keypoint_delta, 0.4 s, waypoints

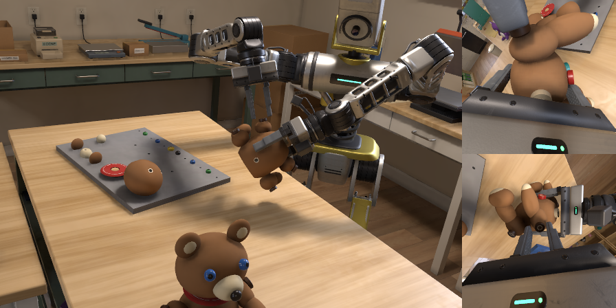R 105 375 1122, 24 91 -34, 97 -26 0, 29. L 122 471 1085, -84 54 -6, 37 64 67, 98. Base. Camera 625, 3 40 92, 100 -8 0

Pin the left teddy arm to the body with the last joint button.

R473479529496504514492500490 L500498500496494496503507509 B500500500
